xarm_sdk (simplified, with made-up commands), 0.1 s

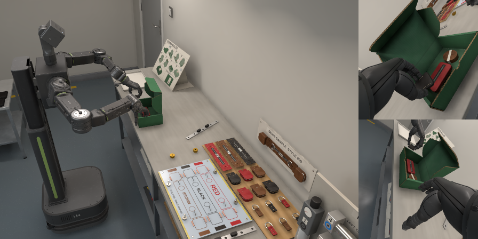R 478 -305 949, 0 0 -100, 60 80 0, 81, tips 13 -10 103, 18 89 104, 4 90 105, -11 90 102, -24 88 86. L 528 -1 937, 13 -5 -99, -91 38 -14, 29, tips 12 -15 105, 18 -57 105, 3 -56 105, -11 -53 102, -23 -52 92. Base. Camera 188 -1796 1947, 28 78 -55, 94 -33 1
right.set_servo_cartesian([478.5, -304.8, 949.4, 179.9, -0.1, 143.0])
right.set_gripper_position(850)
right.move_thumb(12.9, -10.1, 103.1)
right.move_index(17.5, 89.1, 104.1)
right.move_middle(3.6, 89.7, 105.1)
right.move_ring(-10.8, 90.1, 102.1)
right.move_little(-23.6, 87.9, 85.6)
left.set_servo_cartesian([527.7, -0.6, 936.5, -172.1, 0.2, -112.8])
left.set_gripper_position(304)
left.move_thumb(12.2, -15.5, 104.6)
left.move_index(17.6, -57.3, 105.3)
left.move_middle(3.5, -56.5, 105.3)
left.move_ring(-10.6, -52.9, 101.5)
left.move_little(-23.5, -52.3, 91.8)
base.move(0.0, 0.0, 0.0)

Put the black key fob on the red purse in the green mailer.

right.set_servo_cartesian([478.4, -304.9, 949.1, 180.0, -0.1, 143.0])
right.move_thumb(12.8, -9.9, 103.0)
right.move_middle(2.9, 90.5, 105.2)
right.move_ring(-10.8, 90.2, 102.0)
right.move_little(-23.5, 87.1, 85.8)
left.set_servo_cartesian([556.1, -50.6, 917.9, -174.5, -0.1, -106.9])
left.set_gripper_position(151)
left.move_thumb(12.6, -28.2, 102.5)
left.move_index(17.4, -50.3, 103.7)
left.move_middle(3.6, -51.5, 103.4)
left.move_ring(-10.6, -53.2, 101.7)
left.move_little(-23.4, -52.3, 91.8)
